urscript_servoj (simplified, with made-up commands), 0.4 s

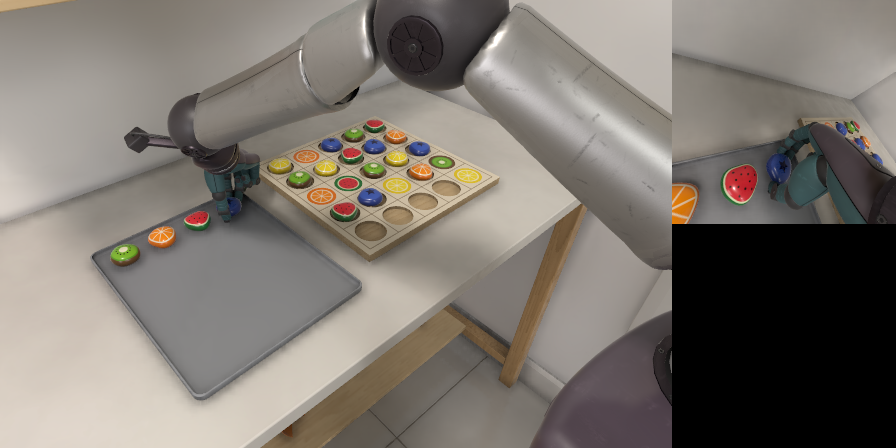R joints -30 62 -7 57 -37 48 85, 711 227 769, 0 0 -100, 82 -57 0, 38, tips 15 18 124, 24 71 125, 6 71 125, -10 40 62, -21 39 56. Torso joints 573. Camera 53 424 1256, 66 -41 -62, -53 -85 0
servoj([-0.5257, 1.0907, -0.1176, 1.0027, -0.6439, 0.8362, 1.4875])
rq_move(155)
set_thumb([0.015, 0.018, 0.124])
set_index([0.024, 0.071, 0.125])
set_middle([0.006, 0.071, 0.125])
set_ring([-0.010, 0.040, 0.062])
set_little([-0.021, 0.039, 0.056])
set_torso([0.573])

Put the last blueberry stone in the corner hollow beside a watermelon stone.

servoj([-0.5336, 0.9107, -0.1451, 1.2312, -0.6600, 0.7792, 1.5007])
rq_move(194)
set_thumb([0.016, 0.031, 0.122])
set_index([0.023, 0.065, 0.124])
set_middle([0.006, 0.066, 0.123])
set_ring([-0.009, 0.041, 0.057])
set_little([-0.021, 0.040, 0.052])
